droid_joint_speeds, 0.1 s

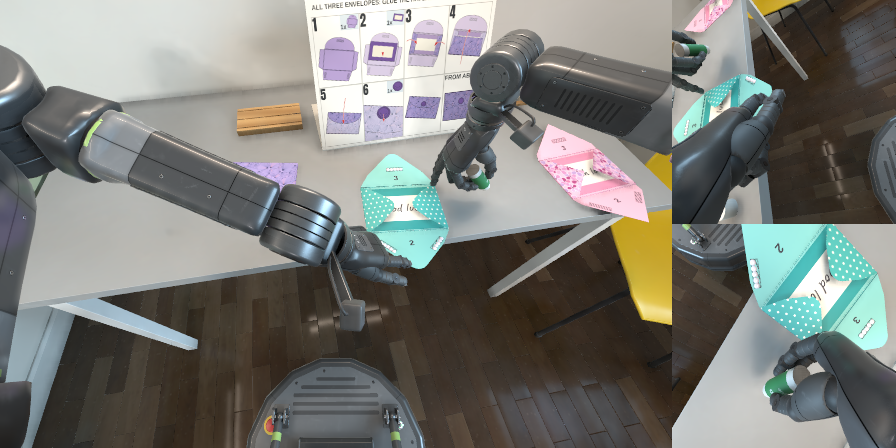R joints 104 44 -98 90 88 -89 -48, 522 -295 74, 5 -69 -72, -4 72 -69, 16, tips 14 36 125, 24 68 125, 5 67 124, -18 138 105, -36 119 90. L joints 107 20 -109 128 64 -54 51, 318 -34 33, -7 16 -99, -40 90 17, 0, tips 56 -104 74, 26 -144 96, 5 -40 64, -10 -37 59, -29 -36 55. Torso joints 186. Base. Head 0 49. Camera 148 -2 493, 53 0 -85, 0 -100 0

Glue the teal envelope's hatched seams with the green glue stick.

[-0.01, -0.01, 0.00, 0.00, 0.00, 0.00, 0.01, 0.99, 0.000, 0.000, 0.000, 0.000, 0.000, 0.000, 0.000, 0.000, 0.000, 0.000, 0.000, 0.000, 0.000, 0.000, 0.000, 0.00, 0.00, 0.00, 0.00, 0.00, 0.00, 0.00, 1.00, 0.000, 0.000, 0.000, 0.000, 0.000, 0.000, 0.000, 0.000, 0.000, 0.000, 0.000, 0.000, 0.000, 0.000, 0.000, 0.000, 0.000, 0.000, 0.00, 0.00, 0.00]
